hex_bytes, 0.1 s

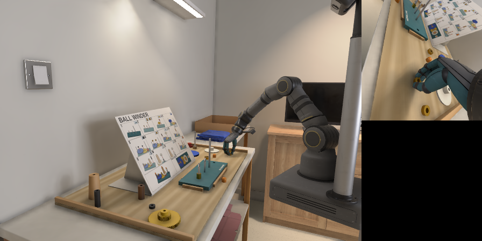R 271 369 1248, 0 100 0, -90 0 -43, 10, tips 13 26 104, 20 49 105, 5 49 105. Base. Camera 391, 0 15 99, 100 -1 0

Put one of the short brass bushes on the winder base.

7FE8017C1800800800FFF800800800800800800800800800800800800
